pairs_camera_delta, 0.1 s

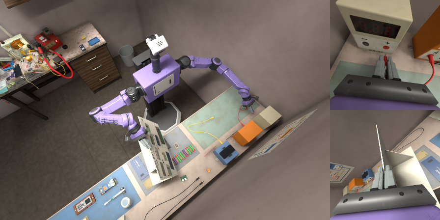R -100 220 979, 58 78 24, -80 48 37, 7. L 763 11 1401, 49 83 28, -81 55 -22, 10. Base. Camera 1363, -5 -43 -90

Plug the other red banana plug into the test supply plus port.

R: position x=+0 y=-1 z=-1 rotation rx=+0.0 ry=+0.2 rz=-0.1 grip=-7 | L: position x=+4 y=+4 z=-3 grip=-10 | base forward=+0 left=+0 turn_left=+0.0
